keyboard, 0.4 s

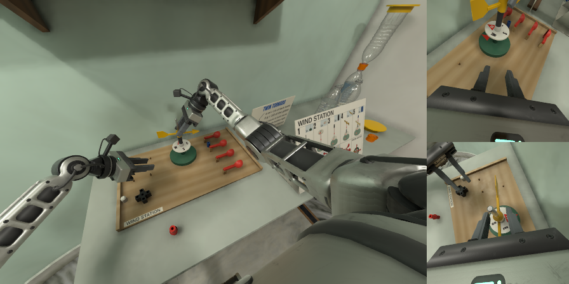R -147 376 475, -61 77 -20, -30 1 95, 36. L -248 426 335, 51 64 57, 74 0 -67, 35. Base. Head -26 43. Camera 547, 0 68 73, 100 0 0

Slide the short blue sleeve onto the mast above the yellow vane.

R> d13 r16 w5
